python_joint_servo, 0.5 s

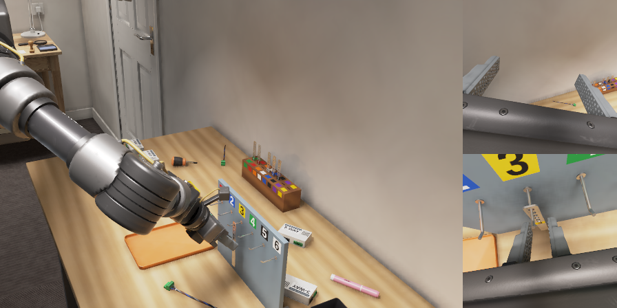R joints 59 58 -103 111 -10 -49 -78, 526 -335 124, 65 3 -76, 6 -100 0, 24. L joints 7 111 10 144 -34 -36 -69, 499 391 613, 97 -8 -23, -17 -89 -42, 110. Torso joints 892. Camera 107 -1211 857, 39 80 -45, 91 -42 2
right.servo_j([1.023, 1.013, -1.794, 1.940, -0.173, -0.859, -1.365])
right.gripper.move(0.024)
left.servo_j([0.128, 1.934, 0.175, 2.510, -0.593, -0.621, -1.208])
left.gripper.move(0.110)
torso.move(0.892)

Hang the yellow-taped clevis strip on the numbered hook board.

right.servo_j([1.050, 1.163, -1.785, 2.224, -0.252, -0.992, -1.317])
right.gripper.move(0.041)
left.servo_j([0.127, 1.932, 0.175, 2.507, -0.591, -0.620, -1.211])
